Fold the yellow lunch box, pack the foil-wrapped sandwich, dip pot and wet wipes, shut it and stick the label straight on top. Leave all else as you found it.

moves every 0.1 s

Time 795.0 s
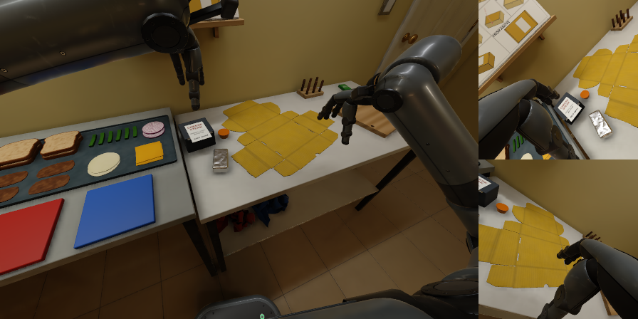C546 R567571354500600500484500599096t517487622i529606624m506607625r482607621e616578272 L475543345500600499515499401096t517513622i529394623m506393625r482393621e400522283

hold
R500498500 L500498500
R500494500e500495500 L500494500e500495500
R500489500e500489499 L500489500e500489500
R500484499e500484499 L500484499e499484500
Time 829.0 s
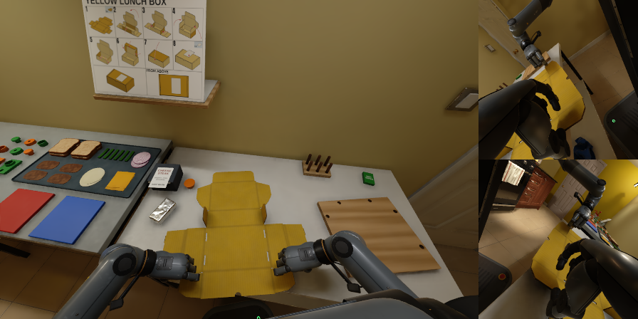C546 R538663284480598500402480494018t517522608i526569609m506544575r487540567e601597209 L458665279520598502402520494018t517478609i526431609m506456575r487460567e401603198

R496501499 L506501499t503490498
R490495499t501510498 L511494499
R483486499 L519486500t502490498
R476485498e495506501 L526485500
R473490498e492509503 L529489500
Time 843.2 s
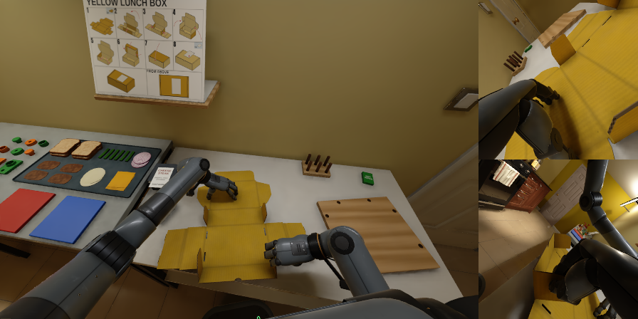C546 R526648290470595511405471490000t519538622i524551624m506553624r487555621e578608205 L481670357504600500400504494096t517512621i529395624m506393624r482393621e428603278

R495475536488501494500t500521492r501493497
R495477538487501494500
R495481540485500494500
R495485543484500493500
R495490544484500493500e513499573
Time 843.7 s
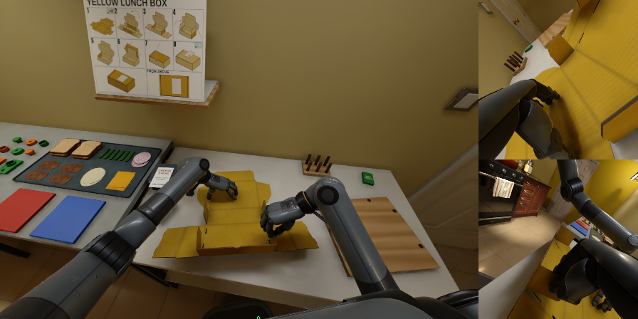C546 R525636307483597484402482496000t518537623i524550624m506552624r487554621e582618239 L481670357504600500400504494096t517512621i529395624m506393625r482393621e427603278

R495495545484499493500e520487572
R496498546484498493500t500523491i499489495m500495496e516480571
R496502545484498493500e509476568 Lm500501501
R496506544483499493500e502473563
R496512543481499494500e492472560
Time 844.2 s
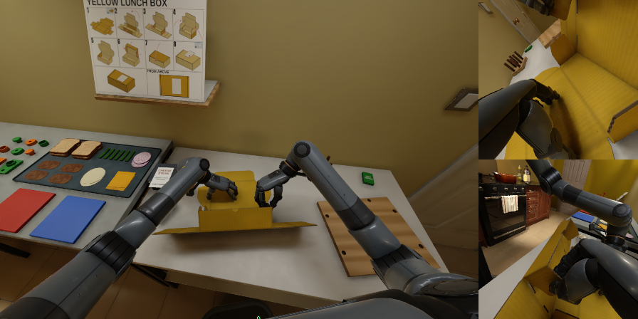C546 R524634328498588453400495496000t517536623i524550624m506552623r487553621e588607277 L481670357504600500400504494096t517512621i529395624m506393625r482393621e428603278

R497521541480498495500e478476555
R498520530486499496500e479483538
R499511515494500498500 Lm500501501
hold
hold
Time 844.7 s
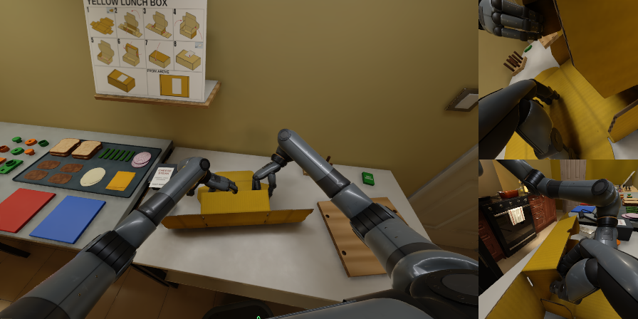C546 R523639338503576435400500494000t516537623i524550624m506553623r487550620e581600293 L481670356503600500400503494096t517512621i529395624m506393624r482393621e428603278

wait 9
Lm500502502
Lt500496501
hold
hold
hold
hold
hold
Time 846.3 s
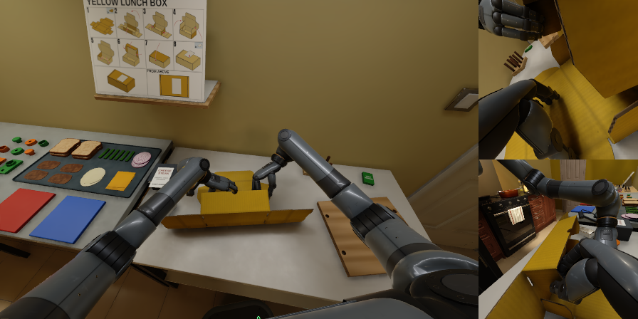C546 R523639338503577436400500495000t516537623i524550623m506553623r487550620e581600293 L481670356504600500400504494096t517512621i529395624m506393624r482393621e428603278

hold
hold
hold
Rt503523490i499490495m500494497r500498499 Lm500501501
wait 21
Rt504523491i499490496
Lm500502502
hold
hold
hold
hold
Lt501496501
hold
hold
hold
hold
hold
hold
hold
Lm500501501
hold
hold
hold
hold
hold
hold
hold
hold
hold
hold
hold
hold
hold
hold
hold
Lm500501502
Lt500496501
hold
hold
hold
Lm500501501
hold
hold
hold
hold
hold
Rt504523490i499491496m500493496
hold
hold
hold
hold
hold
hold
hold
hold
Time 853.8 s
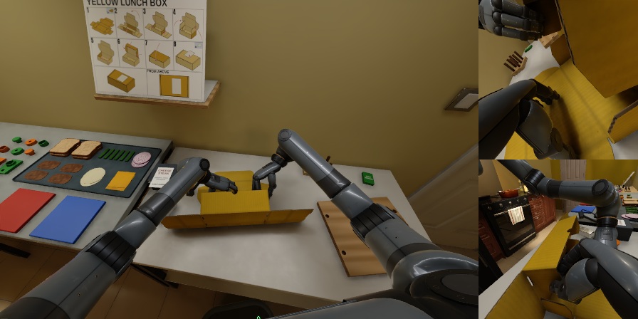C546 R523639338503577436400500494000t517537623i524550624m506553623r487550620e581600293 L481670356504600500400504494096t517511622i529395624m506393625r482393621e428603278

L500489501
L500464503
L501443505t500501500
L501437501500499501500t500504500m500499499
L504436498500498501500
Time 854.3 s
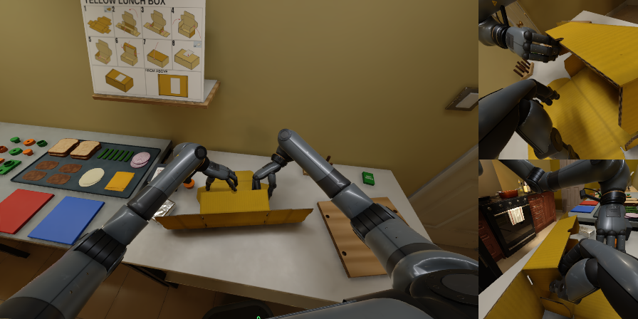C546 R523639338503576435400500494000t517537623i524551624m506553623r487550620e581599292 L481649356502600499400502493096t517510622i529395624m506394626r482393621e422601277

R499503499 L507436498501498501500t500503500
L511448496504498501500
L514461490508497501500
R500502500 L518473472516497501500
Rr500500501 L520482454522497501500
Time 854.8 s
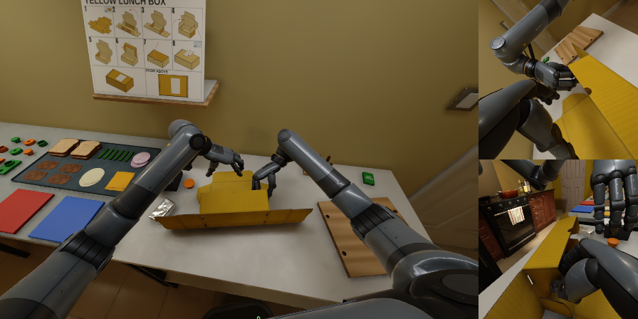C546 R523639338503576435400500495000t517538623i524551624m506553624r487549619e581599291 L487623350499599514401501488096t517513622i529395624m506393625r482393621e416601274

L521489445521497500500
L518498447516498500500e493523455
Rt503522490r500499500 L514509453509499500500
L511518458
L506516473500500500500
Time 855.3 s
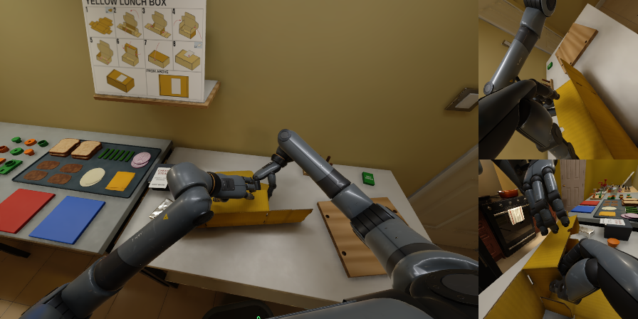C546 R523639338503577436400500495000t518538623i524551624m506553624r487548619e581600292 L496623324498592538401504485096t517513622i529395624m506393625r482393621e411612251

L502508489
hold
hold
hold
hold
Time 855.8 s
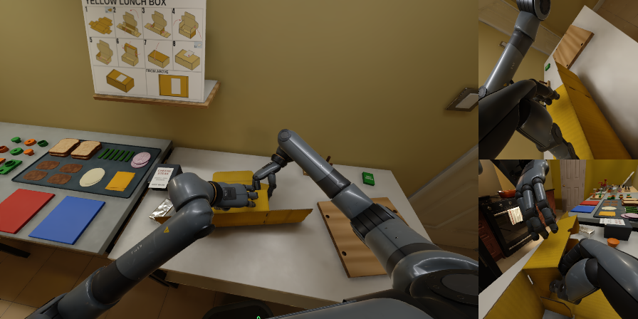C546 R523639338503577436400500495000t518538623i524551624m506553624r487548619e581600292 L497625321498593538401504485096t517513622i529395624m506393625r482393621e411613249

hold
L499501502
hold
Rt502522491r500498499 L500501501
hold
hold
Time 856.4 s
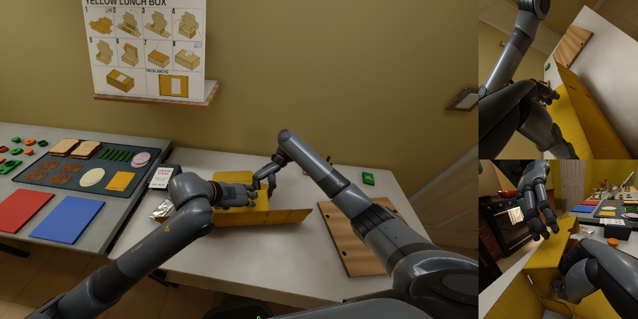C546 R523639338503577436400500495000t517538623i524551624m506553623r487548619e581600292 L497625322498593538401504485096t517513622i529395624m506393625r482393621e411613249

L496506498501500500500
L493512497502500500500
L494513497
L498511499
L500509501
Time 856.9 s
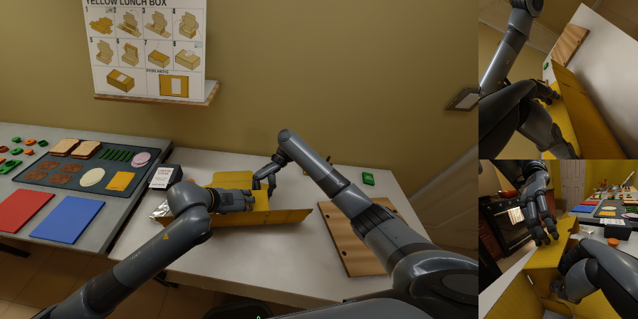C546 R523639338503577436400500495000t517538623i524551624m506553623r487548619e581600292 L495631321498592539401504485096t517513622i529395624m506393625r482393621e409613245

L500508501
L499508502
L499509502500500501500
Rr500501501 L499509502
hold
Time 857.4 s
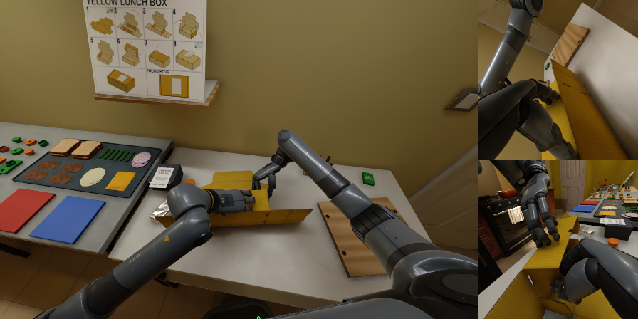C546 R523640338503577436400500495000t516538623i524551624m506553624r487547619e581600292 L495632322499591541401506485096t517514621i529395624m506393624r482393621e409613244

hold
Rt501511496i500495498m500496498
R500500501t500499500i500499500m500499500r500500499e504496502 Lt500499501
Ri500501500m500501500r500501500 Li500498500
R501500502t500499500i500502500m500502500r500502500 Lt501498500
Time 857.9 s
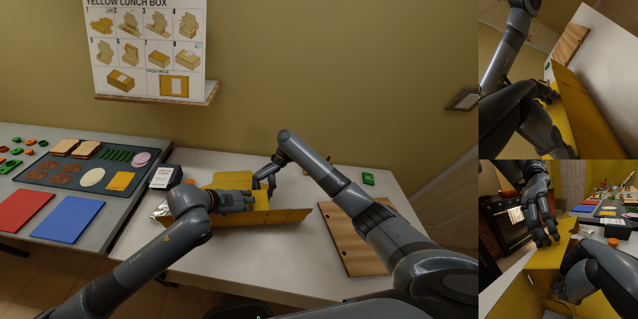C546 R523639338503577436400500495001t516535623i524552624m506554624r487547619e582599293 L495632322499591541401506485096t516514621i529394623m506393624r482393621e409613244

Rt500499500i500502500m500503500r500503500
Rt500498500i500503500m500503500r500504500 Li500499500m500500501
R500500501t501492500i501511499m500509500r499514501 Lt501496501
Rt501487500i502519499m500512500r498519502
Rt501483501i502526499m500516501r498522502 Lt502497502
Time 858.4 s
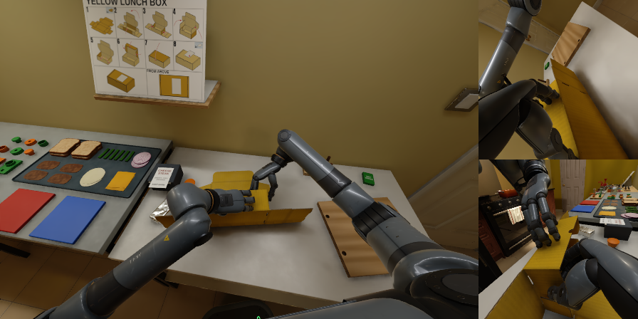C546 R523639338503577436400500495024t517526623i525567624m506566624r486564620e582599293 L495632322499591541401505485096t516514621i529393623m506392624r482393621e409613244

R500500502i502525499m500514501r499514501 Lt502497502i500501500
R500497505t500493500i502519498r499510500 Lt502496502m500501501
R500491510e500491509
R499477521i500504500e496484518 L499508502495500502500
R501466530501500500500i500499501e495475524 L499508504492500501500
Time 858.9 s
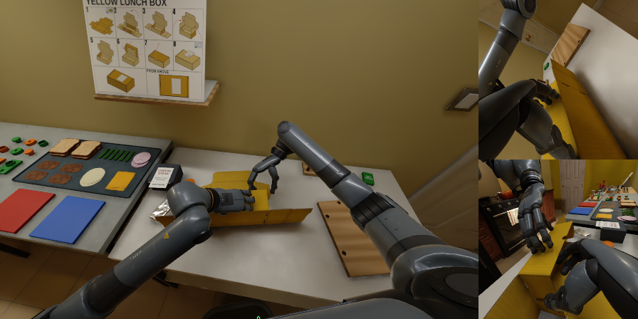C546 R523632345503577436400500495051t517516623i528590622m506577625r485578621e581595297 L495632322499592538401505485096t517513622i529393623m506393625r482393621e409613245

R512466525507500500500i500495502e512475514 L499509506491500501500
R527472513514500501500i499492502e529483496 L500508507491500501500i500501500
R539479505518500502500i499491501e538490482 L500509506491501501500i500502500
R544486499519500502500i499493501 L499509506492501501500i500503501
R540495485517501504500 L499509505494500501500i499507502
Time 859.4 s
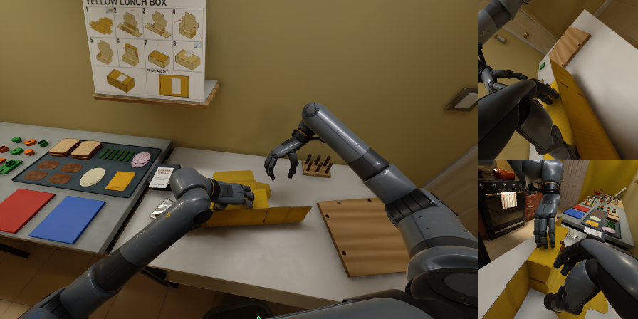C546 R540620349501592461400499495046t517516623i526579625m506577625r485578621e596586294 L495632325499597526401503485096t517514622i529393623m506393625r482393621e411612252

R532503470514502505500 Lt502496501i499509503
R525508455513502506500 Li499510503
R519509445513501506500e535502428 Lt502495502i499512504
R512510443510501504500e523504428 Lt502494502m500499500
R507513445507500502500 Li499512503
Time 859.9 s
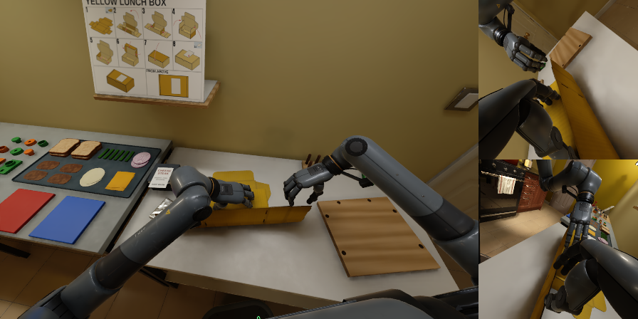C546 R550625323491598484401490496046t517516623i526578625m506577625r485578621e615587259 L495632325500597525401504484096t517515621i529396624m506394625r482393621e411612253

R503518457506500501500 L498509501t502493502
R501524470504500501500
R500536486503500500500 Lt502492502i499511502m500499499
R499544499503500500500
R499531503 Lt502492503i499512503
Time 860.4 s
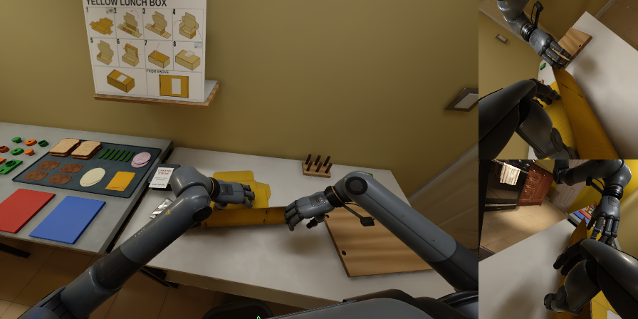C546 R550642312490599492401489495046t517516623i526578625m506577625r485578621e616589240 L495632325500597525401504484096t517514621i529397624m506392624r482393621e411612252

Li499514503
Li499513503
R500500501 Lt502492502i499512503m500500501
R500500503 L498510501498500502500
R499499512501500500500 L498511502494500502500
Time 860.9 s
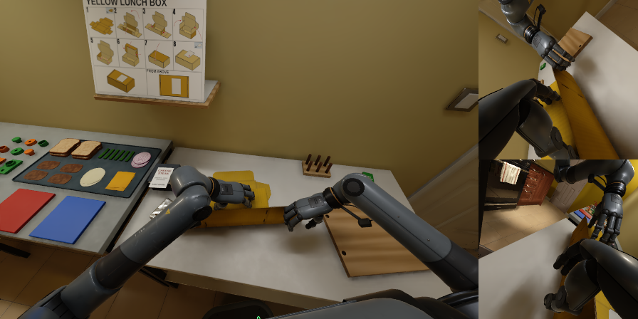C546 R550642313490599493401489495046t517516623i526578625m506577625r485578621e615590241 L495632325501597524401504484096t517513622i529398625m506392624r482393621e411612253

R498499521501501500500 L498512503490500502500i499511502
R498499524501502500500 Lm500501501
R498499524501502500500 L498512501496500502500
R497500523501504500500r500501501
R496500523501507501500 Lt503491502
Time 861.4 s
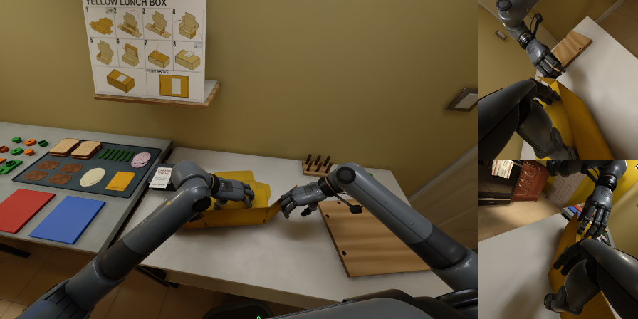C546 R549642325489599496401489500046t517516623i526578625m506577625r485578621e613593249 L495632325501599517401504484096t516513622i529399625m506393625r482393621e412611255

R493501522500513502500
R490502520499520503500
R487502519498523503500 Lt503491502m500501500
R486502519498523503500 Lt503492502
R486502520497523504500 Lt503494501
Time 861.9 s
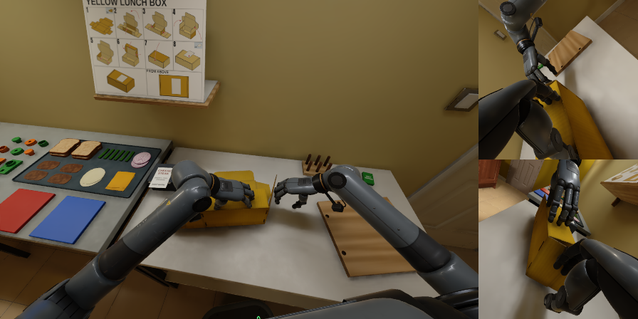C546 R543642336482598499409484537045t517516623i526578625m506577625r485579622e610598249 L495632325501599517401504484096t517511622i529399625m506392624r482393621e412611255

R485502520496523504500m500501499r500500499 Lt502496500
R485501519496522503500m500502499 Lt502497500
R485501518495522503500
R483501516493522502500m500501500 Li499511502m500502500
R481503514491521500500
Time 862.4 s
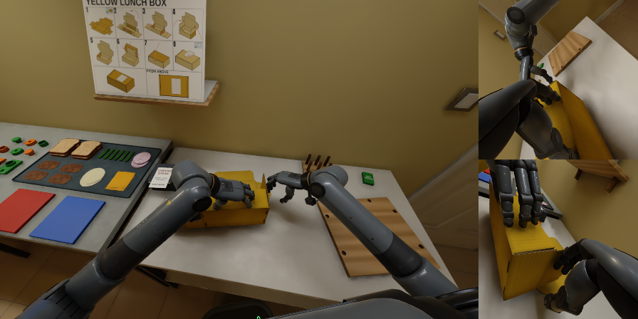C546 R534642344476597496433486573045t517516623i526577625m506579624r485578621e603605249 L495632325501599517401504484096t518512621i528400625m506393624r482393621e412611255

R479504511489519499500
R478506508488516498500 Lt501496501m500501501
R477510505487507496500i500503500m500499500 Li499511502
R478512502486498496500
R486508501490496497500i500505500
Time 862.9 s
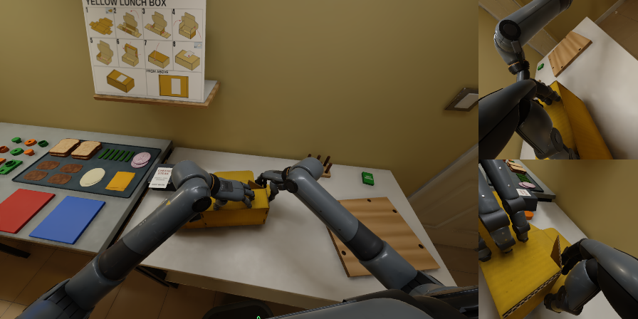C546 R523646347480596479446507584045t517516623i526578625m506578624r485578621e593611259 L495632325501599517401504484096t518512621i528400625m506393624r482393621e412611255

R495504500
hold
hold
Lt500496501
Lm500500501
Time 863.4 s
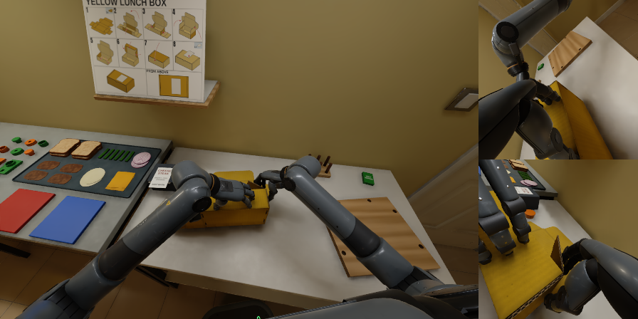C546 R523646347480595478446508584046t517516623i527579624m506578624r485578621e592611261 L495632325501599517401504484096t518512621i528400625m506393625r482393621e412611255

Ri500500501
hold
Ri500499500
hold
hold
Ri500499500
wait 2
Ri500498500
Rt500499501 Lm500499500
hold
Lt500496501
Ri500498500
Rt500501499
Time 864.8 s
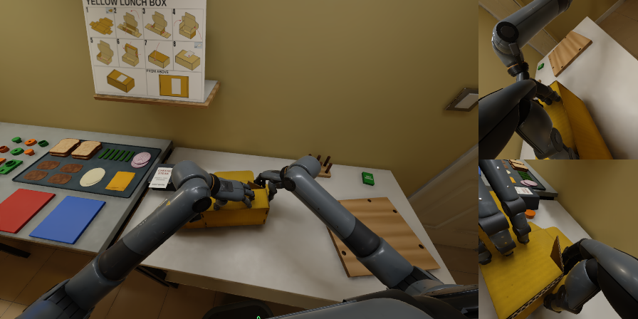C546 R523646347480595478446508584047t516515624i526578625m506578624r485578621e592611261 L495632325501599517401504484096t517512621i528400625m506393625r482393621e412611255

hold
hold
hold
Ri500498500
Rt501501500
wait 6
Rt501501501
hold
hold
Rt501501500 Lt499496501
Ri500497499
R499503500499497501500 L497512502
R499503500497493502500 L497510502498501503500m500498500
R498506500495487503500i500498500 L497509502
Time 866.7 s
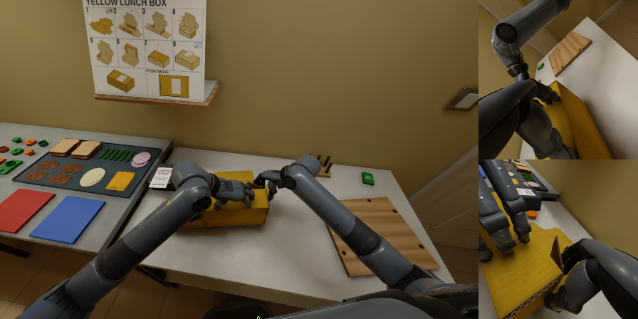C546 R523646347480595475442509581046t517515624i526578624m506578624r485578621e593610263 L495631325501599516401504484096t517511622i528400625m506393625r482393621e412611256

R496511500492479506500t501501499e496495523 L497509502498500502500
R495515499490473508500e491495529
R494515497491472509500t500500499 Li499510502
R495516494493473509500t499499500 Lt500497500
R495517492494472509500 Lm500501500
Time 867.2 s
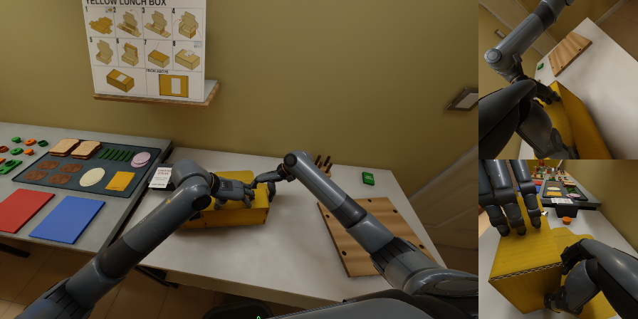C546 R521652344484587453411508545045t517516623i526577624m506578624r485578621e588607276 L495631325501599515401504484096t517511622i528401625m506392624r482393621e412611255

R496518491496471508500i500500501 Lm500501500
R497518492498471507500 Lt500496501i499509502
R498515493499478505500
R499508497500489502500i500499500 Lm500502500
Li499508501
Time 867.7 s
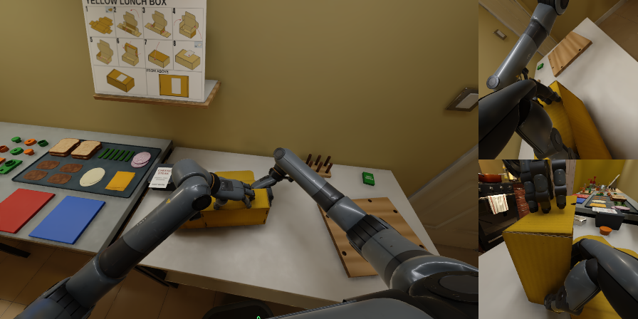C546 R520659340496584445400498504046t517515623i526578625m506578624r485578621e579605288 L495631325501599515401504484096t517511622i528401626m506392624r482393621e412611256

R500501500500500500500 Lt501497501i499507501
Lm500502501
R500501501 Li499508502
Li499509502
Ri500498499 Li499508502
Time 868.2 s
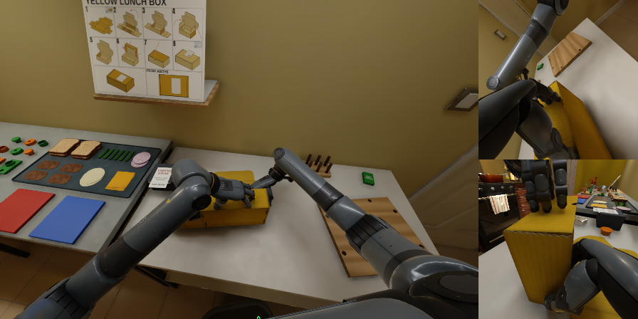C546 R519659340496584445400498504046t517515623i526578625m506578624r485578621e579605288 L495631325501599515401504484096t517511622i528402626m506393624r482393621e412611256

Li499506501m500502501
hold
Li500505501
R501501500t500504500i500500501m500497500r500497500
R503500498497499500500t500505500m500496500r500495500
R504499497495498499500t500505500m500496500 Li500504501
R504499496494497499500t500504500m500496500r500496500 Lm500503501
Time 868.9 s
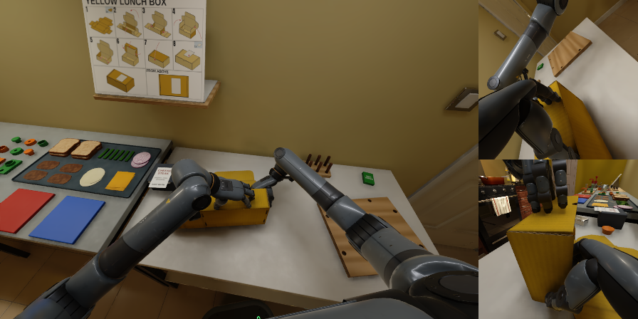C546 R521659339497582442400498503041t517519623i527580625m506574624r485574621e578604288 L495631325501599515401504484096t517510622i528401626m506392624r482393621e412611256

R504498495494497500500t500504500i500499499m500496500r500496500
R504499496494498500500m500496500r500496500 Li500503500
R504499497494498500500t500503500i500499499m500496500r500496500
R504499497494498499500t500503500i500499500m500501500r500496500 Li500502500
R503499498494498499500t500503500i500500501m500501500r500496500
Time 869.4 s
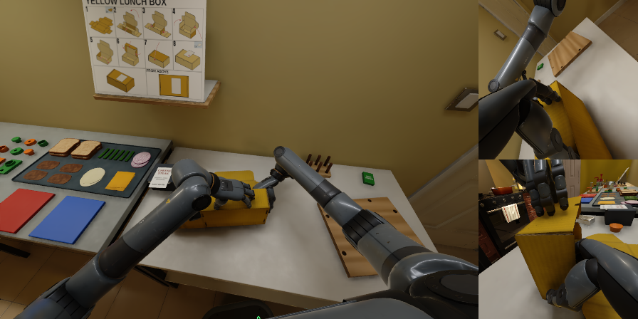C546 R523657336500575434400499499035t517524623i527580624m506571625r485568621e577603290 L495631325501599515401504484096t517510622i528401625m506392624r482393621e412611256

R503500498494497500500t500504500r500496500 Li500503501m500504501
R502501498494497500500r500496500 Li500504501
R501501499494498499500t500504500r500496500
R501501499494498499500i500500499r500501500
Rt500503500 Li500504501
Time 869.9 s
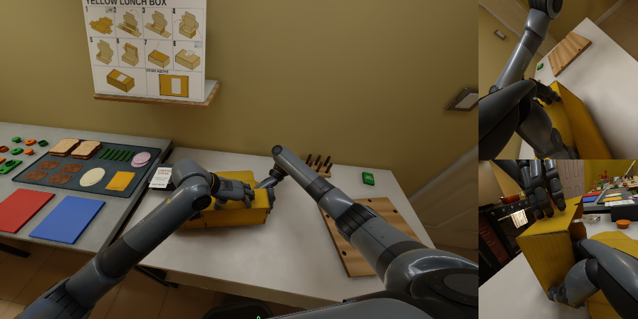C546 R524657335504567426400500495031t517529623i527580625m506573625r486565621e573602294 L495631325501599515401504484096t517510622i528401625m506392624r482393621e412611256

Rt500503500 Li500505501
Rt500503500 Lm500505501
R501502501499500499500t500503500
R501502501t501505498i500496500m500498499r500504500
Rt502516494i499490499m500494498 Li499505501
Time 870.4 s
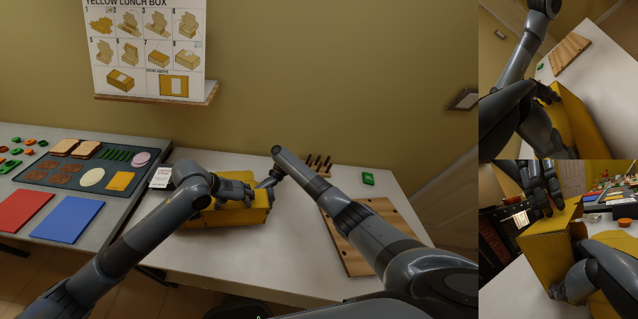C546 R524657335504566425400500494026t517533623i526579624m506573624r485569621e572601295 L495631325501599515401504484096t517510622i528401625m506392624r482393621e412611256

R501501500500500500500t503526489i499484497m500490497
Rt503525489i499485497r500499500 Li499506501
Rt503521491i499489498r500496499
R498500502t503523490i499488498m500491498
Rr500499500 Lt501497501
Rt503524490i499488498m500491498r500498500 Li499507502
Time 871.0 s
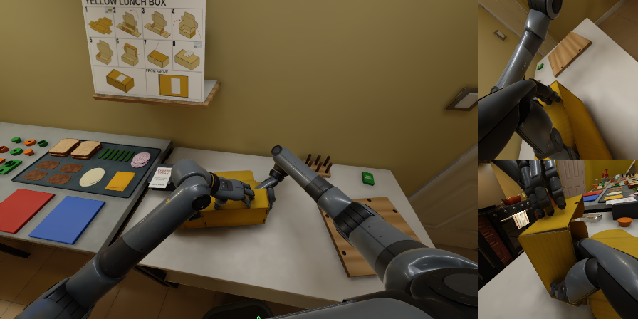C546 R524657335504566425400500494019t517536622i526574624m506570624r486567620e572602295 L495631325501599515401504484096t517511622i528402625m506393624r482393621e412611256

Ri499488498 Lm500505502
Rr500499500
Rm500491497r500502500 Lt501497500
L497510500499500503500i500505501m500504501
hold
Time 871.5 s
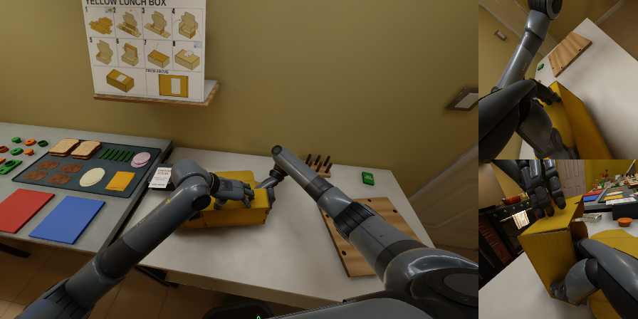C546 R524657335504566425400500494019t517536622i526573624m506570624r486568620e572602295 L495631325502599516401504484096t517511622i528403626m506393625r482393621e412611256

Rr500497500 Lt501497501i500503500
Lt501497501
Li500502500
Rr500503500 Li500504501
Lm500504500
